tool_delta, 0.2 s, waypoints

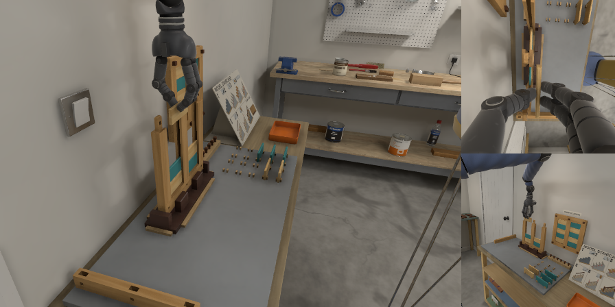R -129 258 776, 4 100 -1, 95 -4 -29, 4, tips 0 -13 176, 15 12 178, -15 13 178. Base. Camera 637, 2 46 89, 100 -4 0

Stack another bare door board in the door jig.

R498477504499500502496t500507497i500494498m500495498 B500500500
